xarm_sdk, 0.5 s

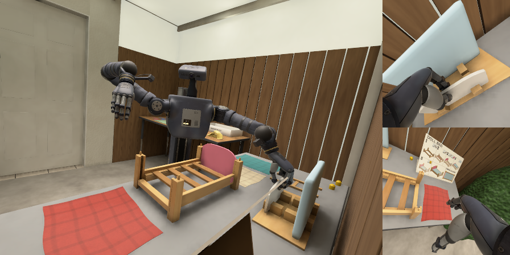R 443 -360 293, 0 0 -100, 100 0 0, 96, tips 15 -12 123, 21 106 124, 4 106 125, -13 107 122, -28 104 102. L 649 265 88, 0 0 -100, -84 -55 0, 2, tips 15 -36 124, 23 -53 125, 6 -53 125, -10 -41 57, -21 -41 52. Base. Camera 1195 -282 390, -95 26 -16, 24 96 13
right.set_servo_cartesian([443.4, -360.1, 292.7, -180.0, 0.0, 90.0])
right.set_gripper_position(850)
right.move_thumb(14.9, -12.0, 123.1)
right.move_index(21.1, 105.6, 124.2)
right.move_middle(3.9, 106.3, 125.3)
right.move_ring(-12.5, 106.7, 121.6)
right.move_little(-28.2, 104.4, 102.2)
left.set_servo_cartesian([648.6, 265.4, 88.4, -179.8, 0.1, -56.9])
left.set_gripper_position(14)
left.move_thumb(14.7, -36.5, 123.6)
left.move_index(23.1, -52.9, 125.4)
left.move_middle(5.7, -53.1, 124.9)
left.move_ring(-9.7, -40.9, 57.2)
left.move_little(-21.5, -40.8, 52.0)
base.move(0.0, 0.0, 0.0)

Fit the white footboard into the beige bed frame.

right.set_servo_cartesian([443.0, -360.4, 292.8, -180.0, 0.0, 90.0])
left.set_servo_cartesian([648.4, 264.9, 148.6, -179.8, 0.1, -56.9])
left.set_gripper_position(0)
left.move_thumb(21.1, -75.1, 101.9)
left.move_index(18.4, -32.9, 115.2)
left.move_middle(4.7, -34.4, 113.7)
left.move_ring(-10.7, -43.6, 55.5)
left.move_little(-21.2, -41.0, 51.8)
